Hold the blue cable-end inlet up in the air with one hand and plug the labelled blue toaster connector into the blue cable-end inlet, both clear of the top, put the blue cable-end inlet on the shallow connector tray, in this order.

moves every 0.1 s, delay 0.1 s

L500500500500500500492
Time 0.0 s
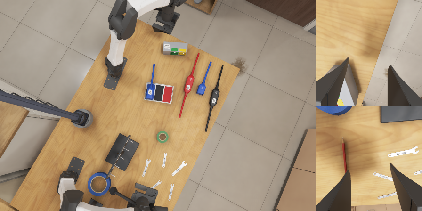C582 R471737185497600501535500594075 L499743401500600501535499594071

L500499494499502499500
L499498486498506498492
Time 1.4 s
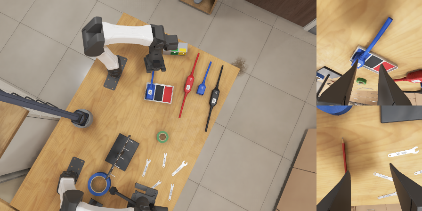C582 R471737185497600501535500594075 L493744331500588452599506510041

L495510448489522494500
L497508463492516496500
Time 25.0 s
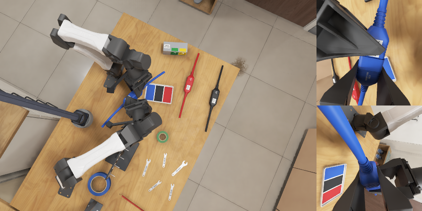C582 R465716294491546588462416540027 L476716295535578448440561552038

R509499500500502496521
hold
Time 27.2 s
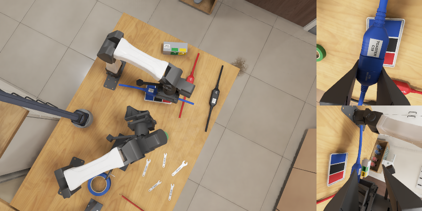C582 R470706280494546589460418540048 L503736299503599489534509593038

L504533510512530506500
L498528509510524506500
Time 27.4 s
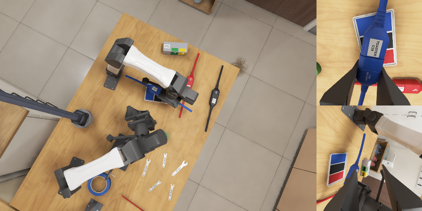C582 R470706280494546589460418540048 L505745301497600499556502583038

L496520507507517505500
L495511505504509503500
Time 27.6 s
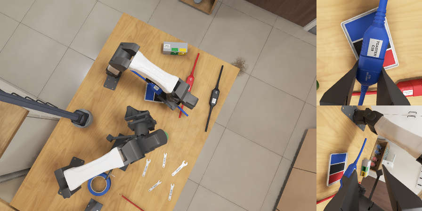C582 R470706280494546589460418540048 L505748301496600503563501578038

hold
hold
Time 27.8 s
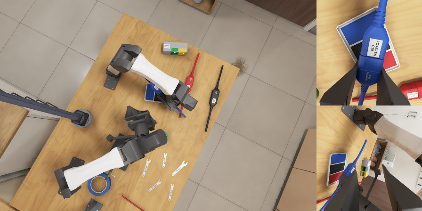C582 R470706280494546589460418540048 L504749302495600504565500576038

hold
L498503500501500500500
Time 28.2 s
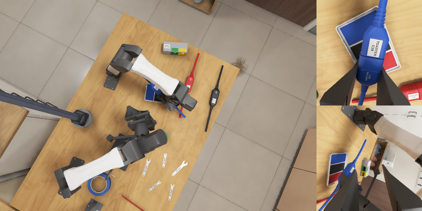C582 R470706280494546589460418540048 L504751302496600504564500577038

L499516499500496496500
L498517500501496497500
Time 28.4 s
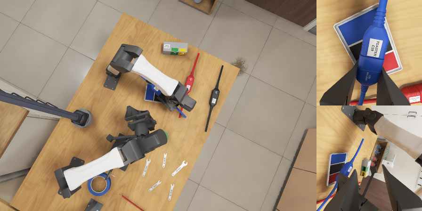C582 R470706280494546589460418540048 L504755301499600503562498578038

L499514500501497498500
L499511500
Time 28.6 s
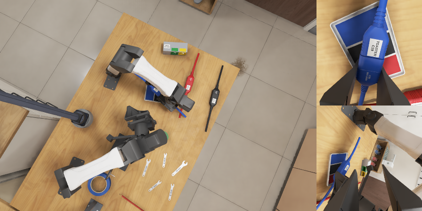C582 R470706280494546589460418540048 L504758301500600503560497580038

L499509501501500500500
L498508502
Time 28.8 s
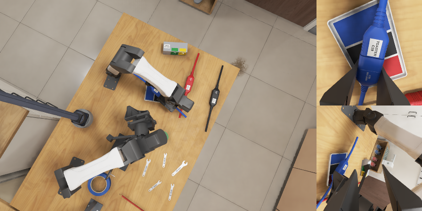C582 R470706280494546589460418540048 L505760301501600503560497580038

L498506502
hold
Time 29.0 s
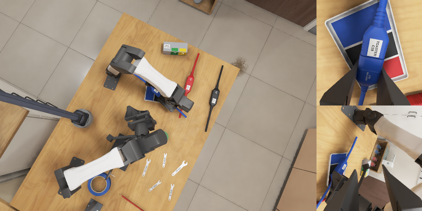C582 R470706280494546589460418540048 L505760301501600503560497580038

hold
L498503502501501501514
L498503502
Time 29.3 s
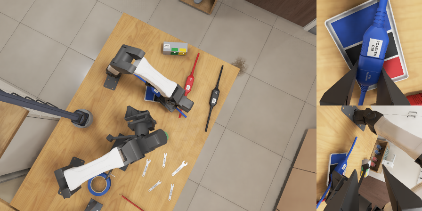C582 R470706280494546589460418540048 L505761301501600503560497580044

hold
hold
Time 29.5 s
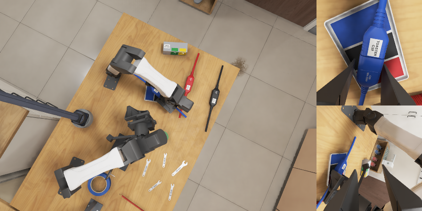C582 R470706280494546589460418540048 L505761301501600503560497580052

L499499501
L499494501
L499484501501500501506
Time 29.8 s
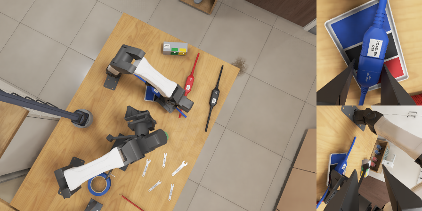C582 R470706280494546589460418540048 L504760301500600504560497580052

L500472500
L501461499500500499506
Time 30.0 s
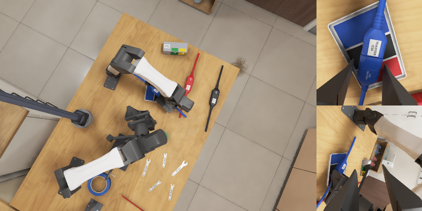C582 R470706280494546589460418540048 L504755301499600504560497580058

L501454499
L501456499
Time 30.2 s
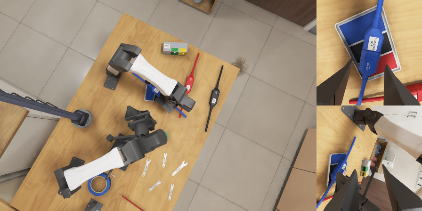C582 R470706280494546589460418540048 L504747301500600504560497580062

L501466500
L500479500
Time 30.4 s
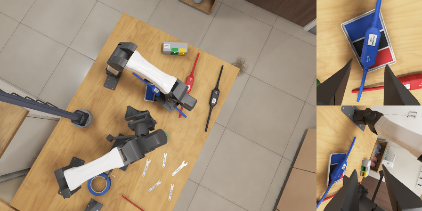C582 R470706280494546589460418540048 L504739301500600504560497580062

L500489500
hold
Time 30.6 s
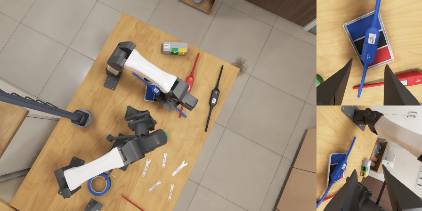C582 R470706280494546589460418540048 L504738301499600504560497580062

L500497499
hold
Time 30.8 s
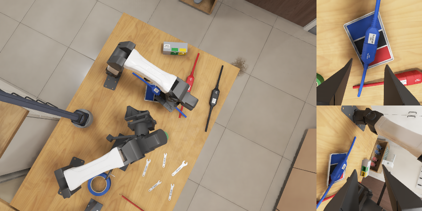C582 R470706280494546589460418540048 L504738301499600504561497580062

hold
hold
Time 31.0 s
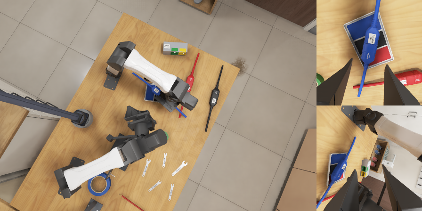C582 R470706280494546589460418540048 L504738301499600504560497580062

hold
hold
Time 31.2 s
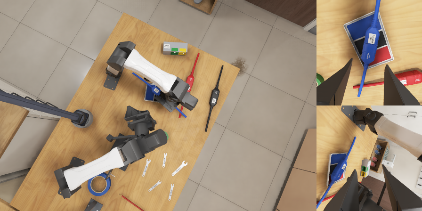C582 R470706280494546589460418540048 L504738301499600504560497580062

hold
hold
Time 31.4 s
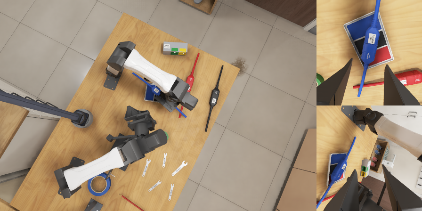C582 R470706280494546589460418540048 L504738301499600504560497580062

done
